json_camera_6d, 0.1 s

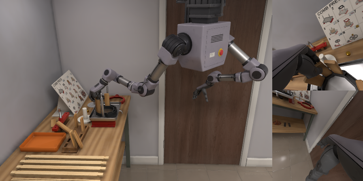R 509 68 1806, -2 98 21, -67 -17 73, 96, tips 15 -12 123, 26 105 124, 5 106 125, -16 106 122, -40 102 103. L -296 67 1674, -2 92 38, 96 -8 26, 9, tips 15 -36 124, 22 -60 126, 5 -60 125, -12 -43 56, -28 -40 51. Base. Camera 815, -3 -93 -36
{"right": {"position": [0.509, 0.068, 1.806], "rotation": [-0.744, 0.127, -0.656, -0.668, -0.166, 0.725], "gripper": 0.096, "thumb": [0.015, -0.012, 0.123], "index": [0.026, 0.105, 0.124], "middle": [0.005, 0.106, 0.125], "ring": [-0.016, 0.106, 0.122], "little": [-0.040, 0.102, 0.103]}, "left": {"position": [-0.296, 0.067, 1.674], "rotation": [-0.268, -0.371, 0.889, 0.963, -0.082, 0.256], "gripper": 0.009, "thumb": [0.015, -0.036, 0.124], "index": [0.022, -0.060, 0.126], "middle": [0.005, -0.060, 0.125], "ring": [-0.012, -0.043, 0.056], "little": [-0.028, -0.040, 0.051]}, "base": [0.000, 0.000, 0.000]}

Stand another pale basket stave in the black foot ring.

{"right": {"position": [0.509, 0.068, 1.806], "rotation": [-0.744, 0.127, -0.656, -0.668, -0.166, 0.725], "gripper": 0.096, "thumb": [0.015, -0.012, 0.123], "index": [0.026, 0.105, 0.124], "middle": [0.005, 0.106, 0.125], "ring": [-0.016, 0.106, 0.122], "little": [-0.040, 0.102, 0.103]}, "left": {"position": [-0.297, 0.060, 1.671], "rotation": [-0.268, -0.371, 0.889, 0.963, -0.081, 0.256], "gripper": 0.017, "thumb": [0.015, -0.030, 0.124], "index": [0.022, -0.065, 0.126], "middle": [0.005, -0.065, 0.125], "ring": [-0.012, -0.042, 0.057], "little": [-0.028, -0.040, 0.052]}, "base": [0.000, 0.000, 0.000]}
